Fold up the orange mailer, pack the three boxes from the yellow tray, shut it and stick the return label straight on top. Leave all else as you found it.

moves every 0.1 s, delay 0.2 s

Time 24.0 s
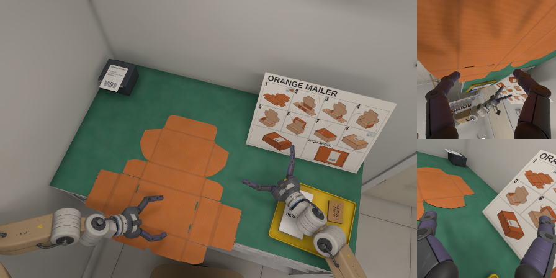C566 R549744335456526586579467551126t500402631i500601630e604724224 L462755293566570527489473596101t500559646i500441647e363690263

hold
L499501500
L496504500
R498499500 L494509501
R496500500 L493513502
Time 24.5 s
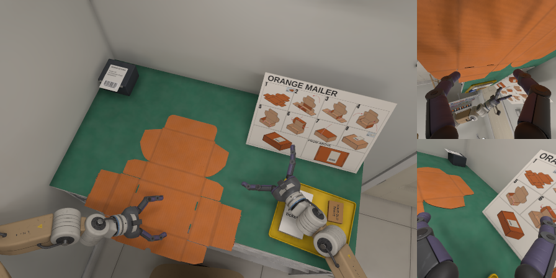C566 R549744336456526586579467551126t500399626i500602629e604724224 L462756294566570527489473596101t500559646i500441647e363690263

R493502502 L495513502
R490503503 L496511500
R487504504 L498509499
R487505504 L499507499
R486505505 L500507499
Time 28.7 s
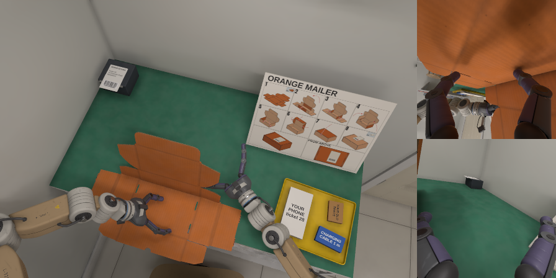C566 R509751338443504582580479556126t500400628i500602629e577739231 L462767297562578506472515595101t500559646i500441646e372693270

R514509508499499496500t500496496
R518511508499500494500
R521512504499500494500t500495495
R522510496499500495500
R524505488500501495500
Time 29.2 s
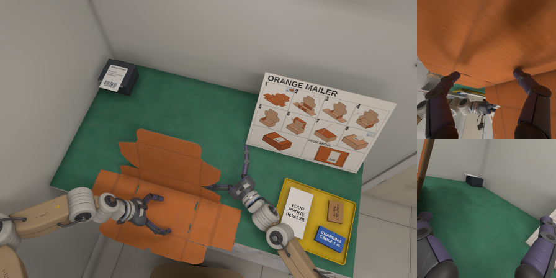C566 R513754340443508582578476557126t500400628i500602629e579737233 L462767297562578506472515595101t500559646i500441646e372693270

R518499482500502496500t500494494
R510492480500502497500 Lt500502500
R498488481
R486485483500501500500t500494493
R476486488
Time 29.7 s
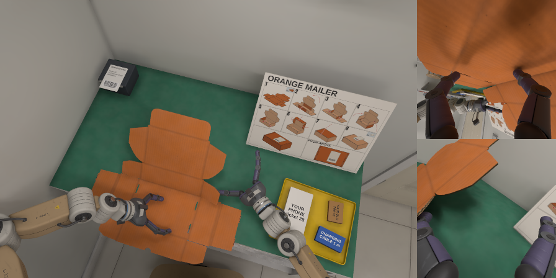C566 R523756333446513583578469555126t500400627i500602629e588737225 L462767297562578506471515595101t500559646i500441646e372693270

R471489493t500493493e488504505
R473492494
R483494489t500492492
R497495480
R514494472t500492492
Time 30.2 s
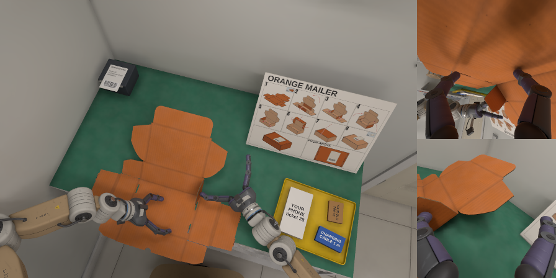C566 R512751329446513583578469555126t500400627i500602629e584739226 L462767297562578506472515595102t500559646i500441646e372693270

R526495467500500500500
R534498467t500494494
R534501473t500498499
R526501481t500499500
R517500487
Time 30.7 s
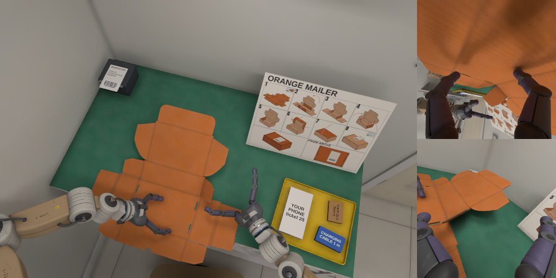C566 R519749315446513583578470555126t500399626i500602629e594737214 L462767297562578506472515595102t500560646i500441646e372693270

hold
R502499498t500501500
R500499500
hold
hold
hold
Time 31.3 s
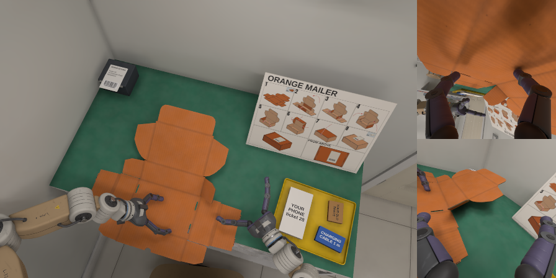C566 R527750309446513583578470555126t500399626i500602629e600734207 L462767297562578506472515595102t500560646i500441646e372693270

R500499500
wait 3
R498499496501498498500t500512511i500487509 L499500497
R496498492503495497500 L499495497496500500500
R494497487504492495500t500512510i500488508 L500490497496497499500
R491496483505490493500t500514509i500491505 L500486497496494499500
R490496481506488492500t500514509i500487508 L500489497496491499500t500499500e497494499
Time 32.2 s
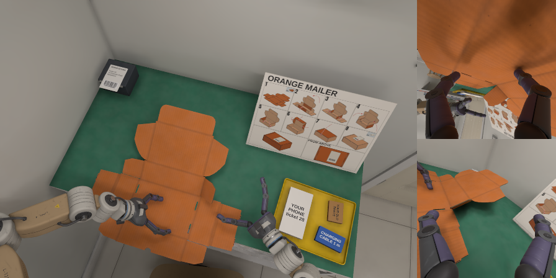C566 R526749307442513580573465558126t500410637i500590637e602732207 L462765297562578505470518594103t500561646i500441646e372692270

R490496481506488492500t500504502i500493503 L501494497496489499500
R490497482506488493500t500511504i500477509 L501497497496488499500
R490497482506488493500t500502501i500496503 L500497497496488499500t500499500
R490496483506488493500t500500501e509489507 L500497497496488499500
R490496482507488492500t500498500i500503500 L500497497496488499500
